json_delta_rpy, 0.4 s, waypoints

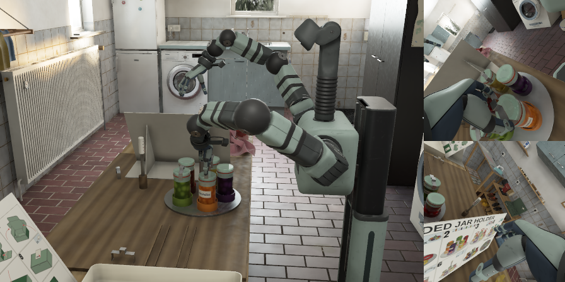R 525 -351 341, 0 0 -100, 90 43 0, 81, tips 13 -10 103, 18 89 104, 3 90 105, -11 90 102. L 429 26 167, -2 1 -100, 2 100 1, 40, tips 12 -3 105, 12 -75 105, 5 -38 53, -8 -36 47. Base. Camera 277 1408 720, 9 -95 -31, -100 -10 0

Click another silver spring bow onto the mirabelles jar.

{"right": {"position": {"x": -0.3, "y": -0.1, "z": 0.1}, "rotation": {"roll": -0.2, "pitch": -0.2, "yaw": 0.0}, "thumb": {"thumb_x": 0.0, "thumb_y": 0.1, "thumb_z": 0.0}, "index": {"index_x": 0.0, "index_y": -0.1, "index_z": 0.0}}, "left": {"position": {"x": 0.0, "y": 0.0, "z": -4.0}, "grip": 0.31, "thumb": {"thumb_x": 2.1, "thumb_y": -32.5, "thumb_z": -5.1}, "index": {"index_x": 3.4, "index_y": 32.4, "index_z": -5.7}, "middle": {"middle_x": 0.0, "middle_y": 0.0, "middle_z": -0.1}, "ring": {"ring_x": 0.0, "ring_y": 0.9, "ring_z": 0.8}}, "base": {"forward": 0.0, "left": -0.2, "turn_left": 0.0}}
